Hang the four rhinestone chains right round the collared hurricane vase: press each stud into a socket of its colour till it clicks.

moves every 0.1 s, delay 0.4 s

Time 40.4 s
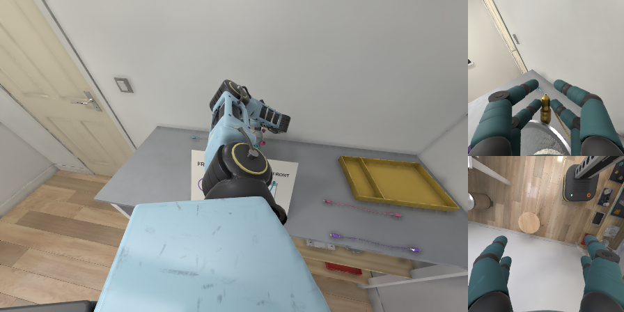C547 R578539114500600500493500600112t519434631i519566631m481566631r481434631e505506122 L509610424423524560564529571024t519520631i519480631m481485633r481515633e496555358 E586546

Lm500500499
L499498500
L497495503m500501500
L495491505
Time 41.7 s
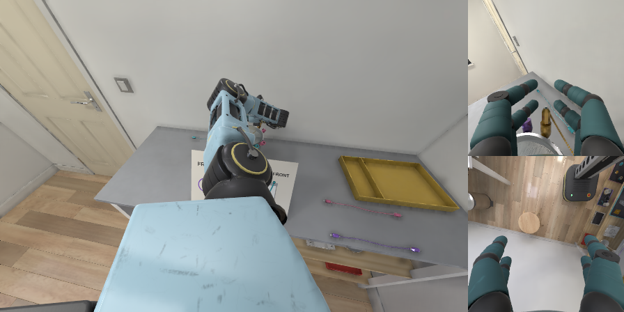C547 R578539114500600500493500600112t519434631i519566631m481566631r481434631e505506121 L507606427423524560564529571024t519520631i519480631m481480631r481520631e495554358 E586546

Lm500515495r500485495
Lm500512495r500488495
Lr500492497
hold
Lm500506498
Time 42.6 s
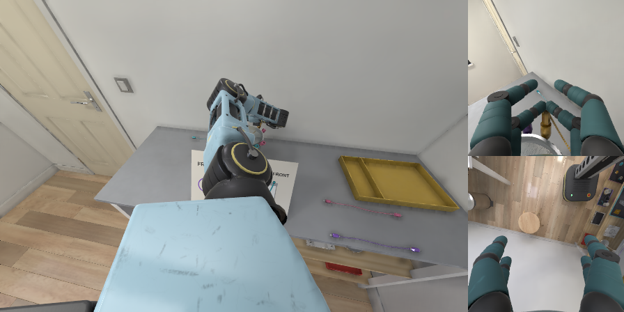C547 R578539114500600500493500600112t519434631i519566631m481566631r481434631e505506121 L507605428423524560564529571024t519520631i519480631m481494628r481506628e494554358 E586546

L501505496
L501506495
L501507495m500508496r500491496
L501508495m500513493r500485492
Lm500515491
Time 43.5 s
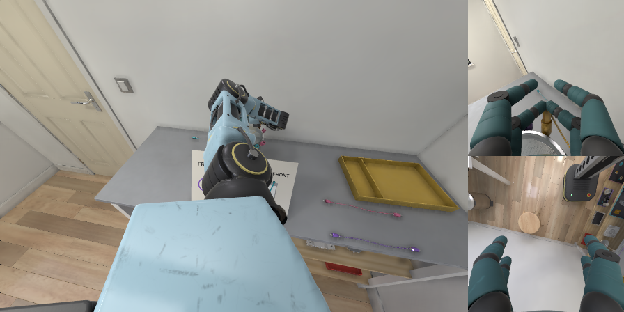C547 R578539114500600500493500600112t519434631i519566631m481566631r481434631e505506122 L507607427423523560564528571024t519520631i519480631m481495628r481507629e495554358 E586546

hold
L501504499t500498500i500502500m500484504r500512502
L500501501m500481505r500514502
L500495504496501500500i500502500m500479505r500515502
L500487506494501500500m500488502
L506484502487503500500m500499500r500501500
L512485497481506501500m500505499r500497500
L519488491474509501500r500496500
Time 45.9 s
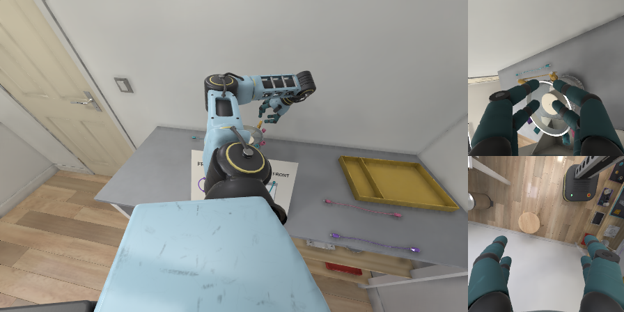C547 R578539114500600500493500600112t519434631i519566631m481566631r481434631e505506121 L538599410460582540574555461019t519518631i519482631m481482631r481518631e491550357 E586546

L529493475484531491500
L530498471486529491500
L531504467488526491500
L534515460491521493500
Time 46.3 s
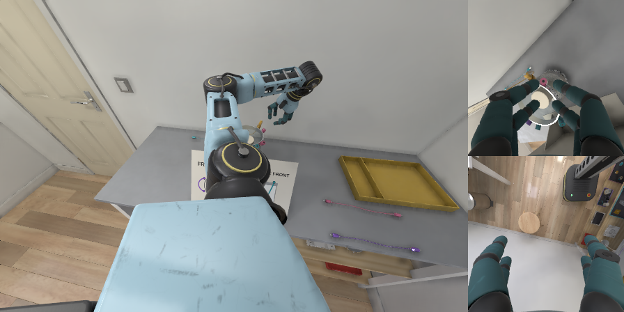C547 R578539114500600500493500600112t519434631i519566631m481566631r481434631e505506122 L549597403477593530559537428019t519518631i519482631m481482631r481518631e491550357 E586546

L537524454493517495500
L539532449495514497500
L541536446495512498500
L541538445496511499500
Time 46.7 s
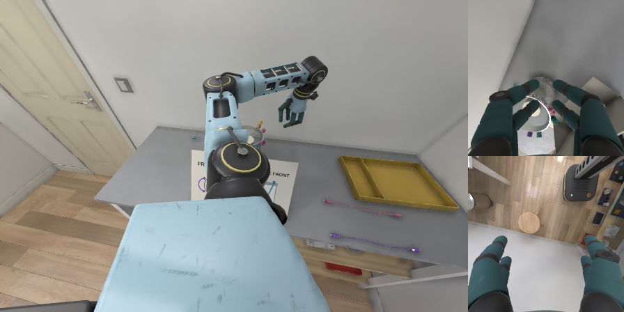C547 R578539114500600500493500600112t519434631i519566631m481566631r481434631e505506122 L559597394494598519534520408019t519518631i519482631m481482631r481518631e491550357 E586546

L541539444496510499500
L540541445496510499500
L540543446496511499500
L539546449496513499500e543512494
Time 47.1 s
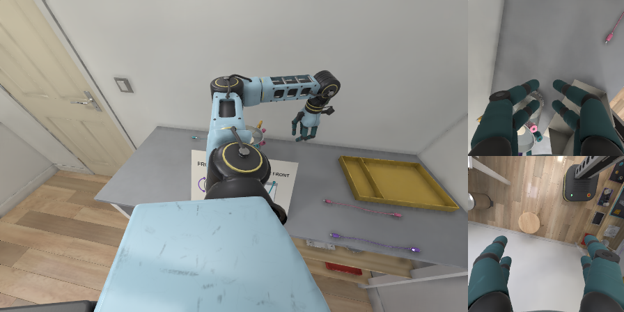C547 R578539114500600500493500600112t519434631i519566631m481566631r481434631e505506122 L572605378501599513517512402019t519518631i519482631m481482631r481518631e496552358 E586546

L538550452496515500500e544515490
L536553456496516500500e544517487
L532556460496516500500
L526556466496514499500
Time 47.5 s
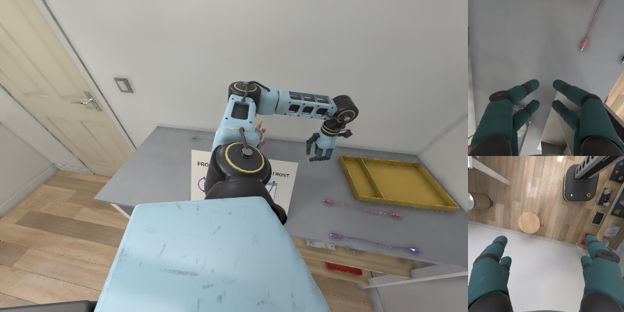C547 R577539114500600500493500600112t519434631i519566631m481566631r481434631e504506122 L584616363502600509507509401019t519518631i519482631m481482631r481518631e508555357 E586546

L519552472496511498500
L511542481498508498500
L505530488499505498500
L501518494
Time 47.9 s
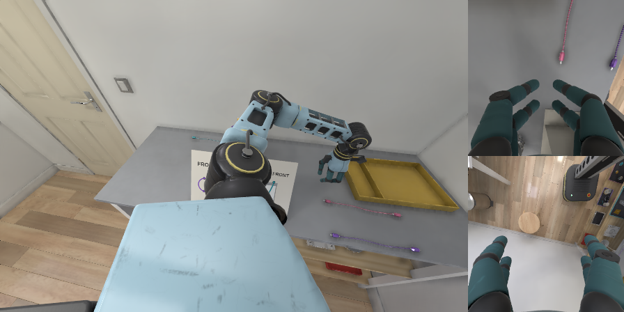C547 R577539114500600500493500600112t519434631i519566631m481566631r481434631e504506122 L598635346502600503488503401019t519518631i519482631m481482631r481518631e523561354 E586546

hold
hold
hold
hold
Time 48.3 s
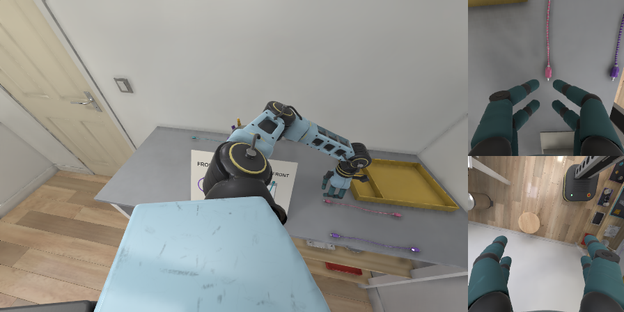C547 R577539114500600500493500600112t519434631i519566631m481566631r481434631e504506122 L603649339503600499477500403019t519518631i519482631m481482631r481518631e530567350 E586546

hold
L503504498
L508509497
L516517495499499499500
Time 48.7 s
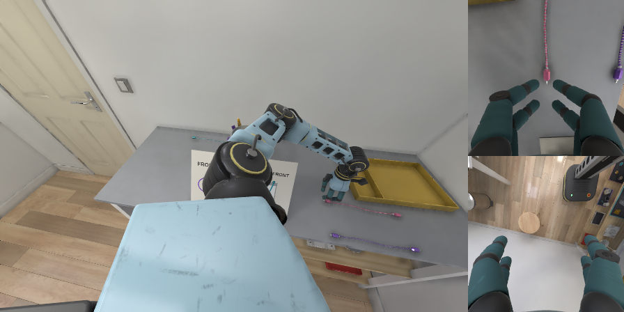C547 R577539114500600500493500600112t519434631i519566631m481566631r481434631e504506122 L603651338504600499476500403019t519518631i519482631m481482631r481518631e531567349 E586546

L520522494
L520523494
L516522495
L511517497
L506512498
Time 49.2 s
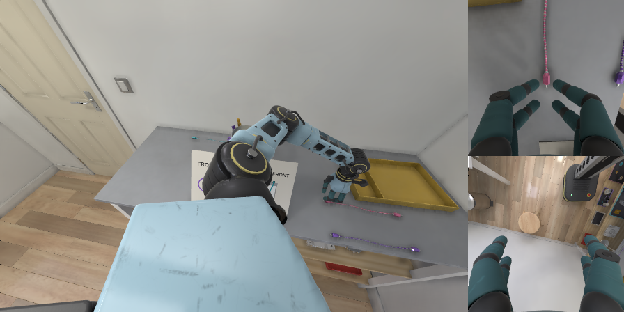C547 R577539114500600500493500600112t519434631i519566631m481566631r481434631e504506122 L606654337504600499476500403019t519518631i519482631m481482631r481518631e534569347 E586546

L503507499
hold
hold
L499500500
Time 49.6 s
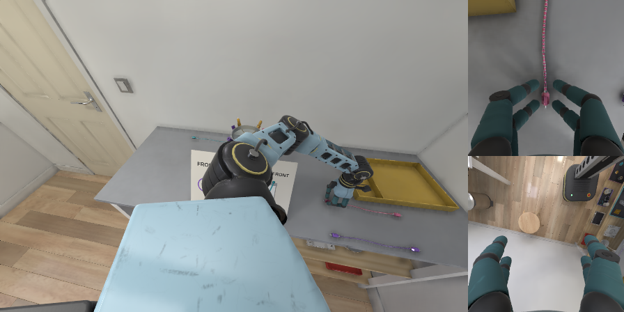C547 R577539114500600500493500600112t519434631i519566631m481566631r481434631e504506122 L611661336504600498477499403019t519518631i519482631m481482631r481518631e539574342 E586546

hold
hold
hold
hold
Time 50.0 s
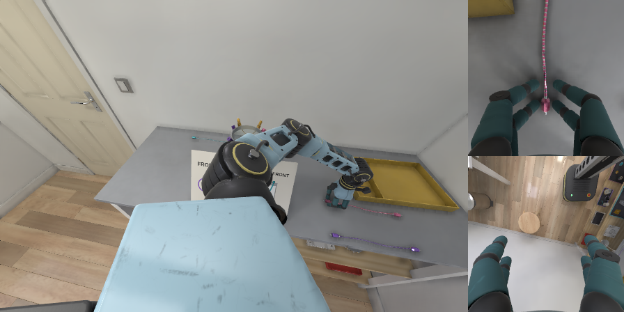C547 R577539114500600500493500600112t519434631i519566631m481566631r481434631e504506122 L613663336505600499477500403019t519518631i519482631m481482631r481518631e541575340 E586546

hold
hold
Lm500500499
hold
hold
L499499501m500508500r500492500
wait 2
Lm500506500r500493499
Lm500510499r500490498
Lr500488497
Lm500512497r500487496
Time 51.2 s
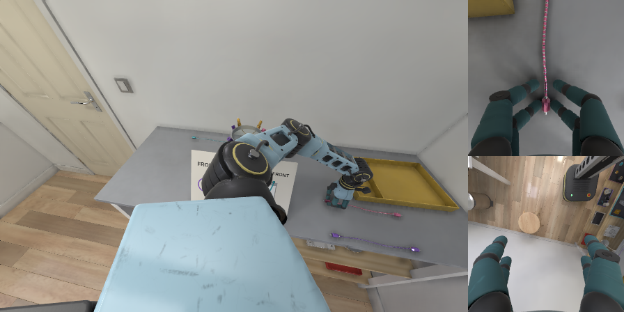C547 R577539114500600500493500600112t519434631i519566631m481566631r481434631e504506122 L612663336505600499477500403019t519518631i519482631m481486631r481514631e541575340 E586546

Lm500515495r500485494
Lm500516493r500483493
hold
hold
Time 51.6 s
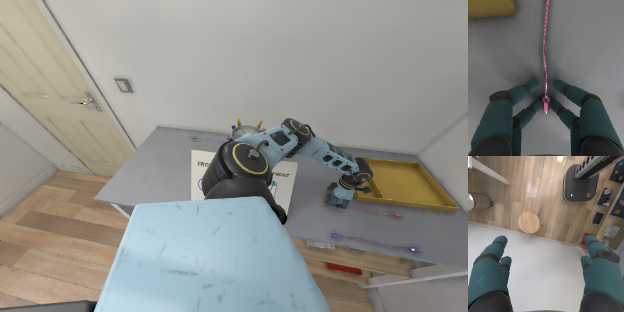C547 R577539114500600500493500600112t519434631i519566631m481566631r481434631e504506122 L613663336505600499477500403019t519518631i519482631m481487633r481513633e541575340 E586546

L499497499500500500500
L499493499
L498482500501499500500
L497470500502499499500
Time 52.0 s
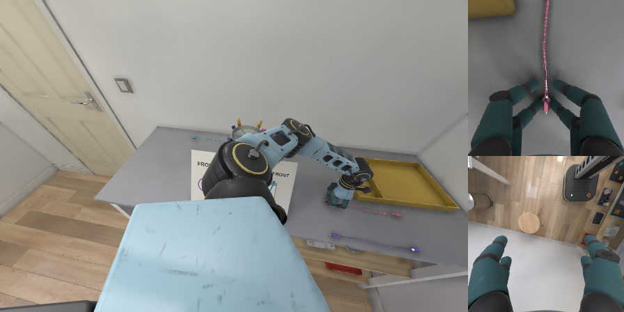C547 R577539114500600500493500600112t519434631i519566631m481566631r481434631e504506122 L613663336505600499477500403019t519518631i519482631m481488633r481513633e541575340 E586546

L495455501504497497500
L492442501506494494500
L489431502509492492500
L486424503510490490500
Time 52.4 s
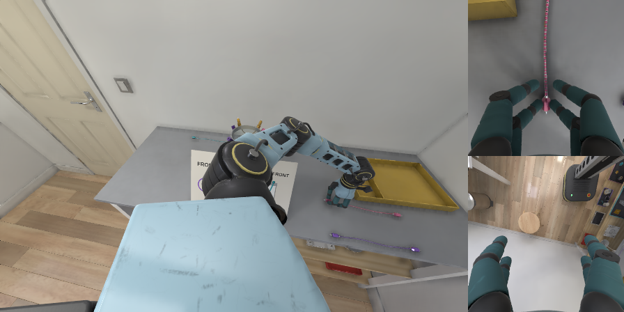C547 R577539114500600500493500600112t519434631i519566631m481566631r481434631e504506122 L612660336505600499477500403019t519518631i519482631m481488633r481513633e540574341 E586546

L485421503510489489500
L484419503510489489500
L484419503511489488500
L484419505511488487500
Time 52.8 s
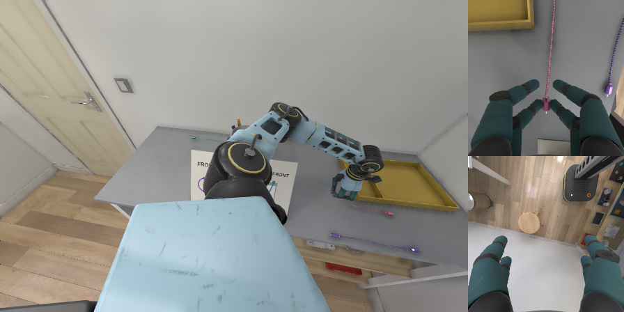C547 R577539114500600500493500600112t519434631i519566631m481566631r481434631e504506122 L610641336512599507484509402019t519518631i519482631m481488633r481513633e533566348 E586546

L482422510511487485500
L480425517511486483500
L476432528512485479500
L472441539512484476500
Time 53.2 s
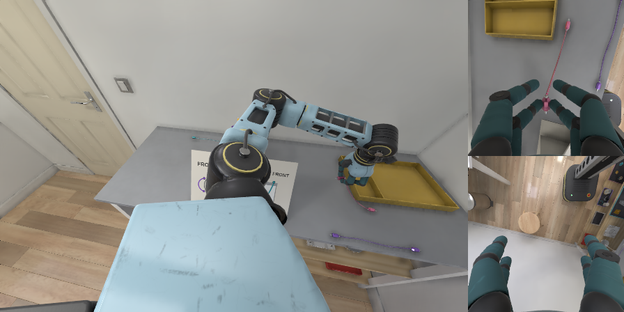C547 R577539114500600500493500600112t519434631i519566631m481566631r481434631e504506122 L606616337523595521498522402019t519518631i519482631m481488633r481513633e523558354 E586546

L467456549510484474500
L464471556507485473500e428497499
L463490559503488476500e424500493
L464505558500491479500e427502487
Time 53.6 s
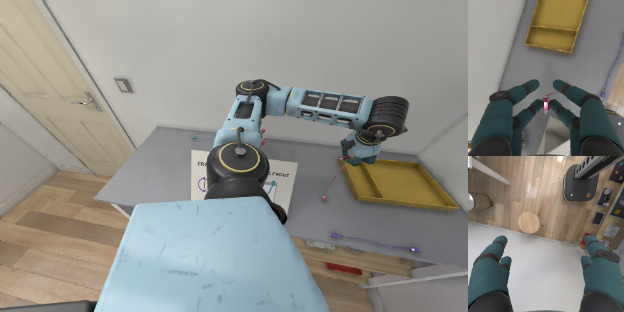C547 R577539114500600500493500600112t519434631i519566631m481566631r481434631e504506122 L600592344538585537518532407019t519518631i519482631m481488633r481513633e513553357 E586546

L469518550498494484500e440502485
L474529539497496488500e455503486
L481538527498498492500
L486543518499499495500
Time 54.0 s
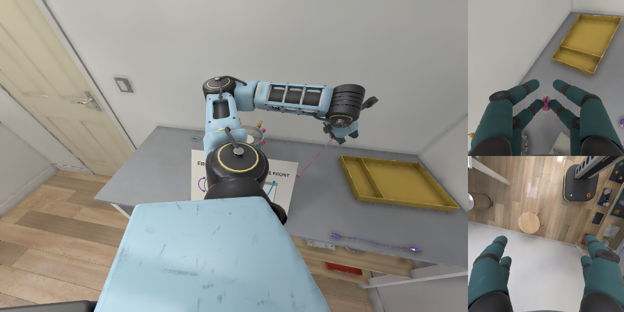C547 R577539114500600500493500600112t519434631i519566631m481566631r481434631e505506122 L590583362553569549541530414019t519518631i519482631m481488633r481513633e491551357 E586546

L485541515500499496500
L481535516500498496500
L473523521501498496500
L466513526501498496500
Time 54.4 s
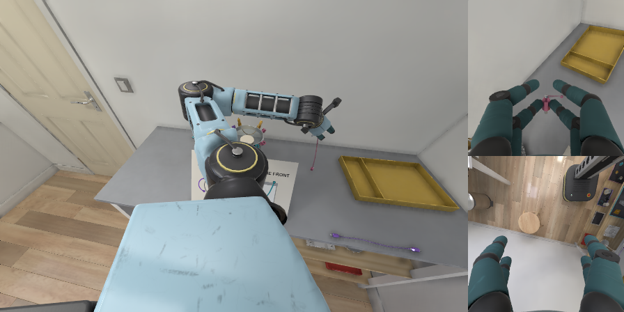C547 R578539114500600500493500600112t519434631i519566631m481566631r481434631e505506122 L583592374560563550549521415019t519518631i519482631m481488633r481513633e475552353 E586546

L460504531501498495500
L456500533501498495500
L455498534501498495500e467494476
L455497535501498495500e472494477
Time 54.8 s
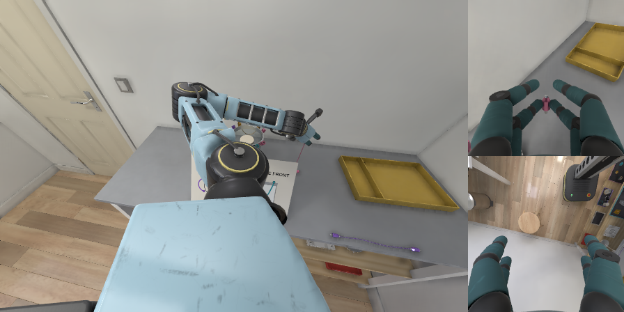C547 R578539114500600500493500600112t519434631i519566631m481566631r481434631e505506122 L576603380562560551551519416019t519518631i519482631m481488633r481513633e469552350 E586546

L456498534501498495500
L458499533501498496500
L462501530501499497500
L467503528500499498500
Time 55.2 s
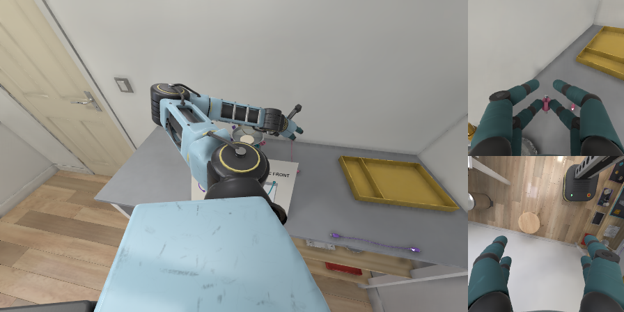C547 R578539114500600500493500600112t519434631i519566631m481566631r481434631e505506122 L563603391564556553554517418019t519518631i519482631m481488633r481513633e459550344 E586546

L474504526
L480505524500499499500
L488504519
L494503514
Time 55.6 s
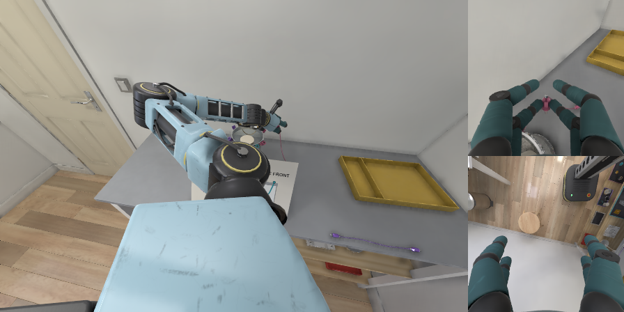C547 R578539114500600500493500600112t519434631i519566631m481566631r481434631e505506122 L552603401565553555556516418019t519518631i519482631m481488633r481513633e452547338 E586546

L498502508
hold
hold
L499499500
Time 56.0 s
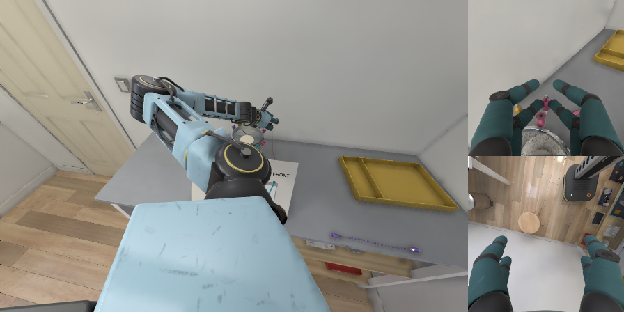C547 R578539114500600500493500600112t519434631i519566631m481566631r481434631e505506122 L544605409566552555556515419019t519518631i519482631m481488633r481513633e453544337 E586546

hold
hold
hold
hold
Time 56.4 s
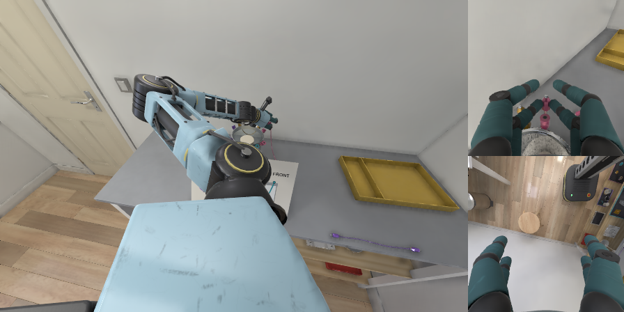C547 R578539114500600500493500600112t519434631i519566631m481566631r481434631e505506122 L544605411565552555557515419019t519518631i519482631m481488633r481513633e453544338 E586546

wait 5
L499502500
L498505500
L496508499
L494510498
L493509498
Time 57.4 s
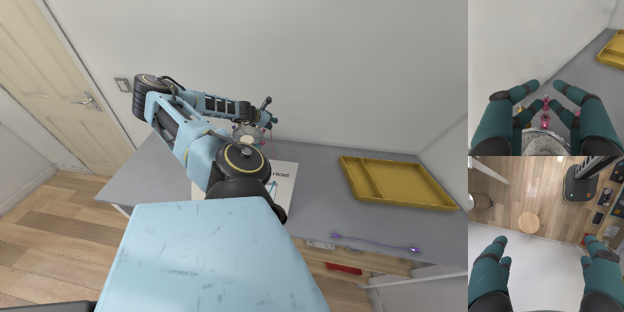C547 R578539114500600500493500600112t519434631i519566631m481566631r481434631e505506122 L544605411565552555557515419019t519518631i519482631m481488633r481513633e453544338 E586546

L494508498
hold
hold
hold
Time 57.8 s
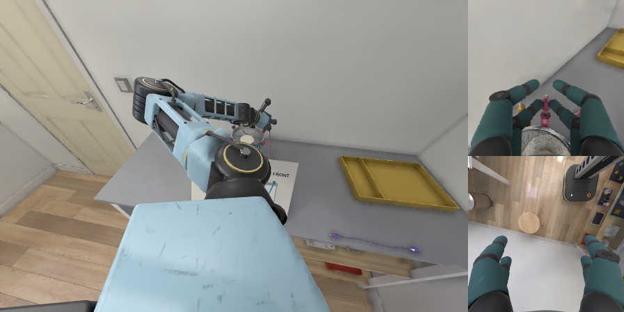C547 R578539114500600500493500600112t519434631i519566631m481566631r481434631e505506122 L543607411565552555557515419019t519518631i519482631m481488633r481513633e453545338 E586546

hold
hold
Lm500502499r500497499
Lm500501500r500499500
